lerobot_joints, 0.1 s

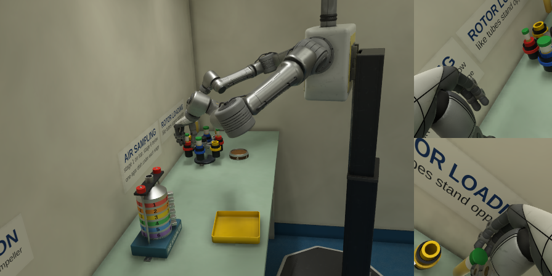R joints 61 40 -72 82 43 -52 55, 784 -148 1045, 0 0 -100, 98 22 0, 20, tips 15 31 134, 26 69 136, 6 67 135, -11 45 61. L joints 32 64 -52 120 35 -58 51, 600 278 1051, 0 0 -100, -96 28 0, 49, tips 13 -18 134, 25 -83 135, 7 -84 136, -11 -43 71. Torso joints 925. Base. Camera -153 1537 1589, 43 -84 -33, -90 -44 -8
{"right_j1.pos": 61.4, "right_j2.pos": 40.1, "right_j3.pos": -72.5, "right_j4.pos": 82.1, "right_j5.pos": 42.9, "right_j6.pos": -51.9, "right_j7.pos": 54.9, "right_grip.pos": 20, "right_thumb_x.pos": 15.5, "right_thumb_y.pos": 31.4, "right_thumb_z.pos": 133.6, "right_index_x.pos": 25.8, "right_index_y.pos": 68.8, "right_index_z.pos": 135.6, "right_middle_x.pos": 6.4, "right_middle_y.pos": 67.1, "right_middle_z.pos": 134.7, "right_ring_x.pos": -11.0, "right_ring_y.pos": 45.4, "right_ring_z.pos": 61.1, "left_j1.pos": 31.8, "left_j2.pos": 64.0, "left_j3.pos": -52.0, "left_j4.pos": 120.1, "left_j5.pos": 34.5, "left_j6.pos": -57.6, "left_j7.pos": 51.2, "left_grip.pos": 48, "left_thumb_x.pos": 13.2, "left_thumb_y.pos": -18.1, "left_thumb_z.pos": 134.4, "left_index_x.pos": 25.2, "left_index_y.pos": -83.4, "left_index_z.pos": 135.5, "left_middle_x.pos": 6.7, "left_middle_y.pos": -83.9, "left_middle_z.pos": 135.6, "left_ring_x.pos": -10.6, "left_ring_y.pos": -43.3, "left_ring_z.pos": 71.1, "t1.pos": 924.7, "forward.pos": 0.0, "left.pos": 0.0, "turn_left.pos": 0.0}

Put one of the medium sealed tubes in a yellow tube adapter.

{"right_j1.pos": 64.3, "right_j2.pos": 36.6, "right_j3.pos": -73.1, "right_j4.pos": 82.6, "right_j5.pos": 42.8, "right_j6.pos": -55.7, "right_j7.pos": 57.9, "right_grip.pos": 5, "right_thumb_x.pos": 15.5, "right_thumb_y.pos": 48.5, "right_thumb_z.pos": 128.6, "right_index_x.pos": 24.5, "right_index_y.pos": 58.5, "right_index_z.pos": 133.0, "right_middle_x.pos": 6.2, "right_middle_y.pos": 60.7, "right_middle_z.pos": 132.3, "right_ring_x.pos": -10.9, "right_ring_y.pos": 46.0, "right_ring_z.pos": 60.2, "left_j1.pos": 31.8, "left_j2.pos": 64.1, "left_j3.pos": -52.0, "left_j4.pos": 120.2, "left_j5.pos": 34.6, "left_j6.pos": -57.7, "left_j7.pos": 51.3, "left_grip.pos": 47, "left_thumb_x.pos": 13.4, "left_thumb_y.pos": -18.2, "left_thumb_z.pos": 134.4, "left_index_x.pos": 25.2, "left_index_y.pos": -83.6, "left_index_z.pos": 135.5, "left_middle_x.pos": 6.6, "left_middle_y.pos": -83.9, "left_middle_z.pos": 135.6, "left_ring_x.pos": -10.6, "left_ring_y.pos": -43.0, "left_ring_z.pos": 71.1, "t1.pos": 923.7, "forward.pos": 0.0, "left.pos": 0.0, "turn_left.pos": 0.0}
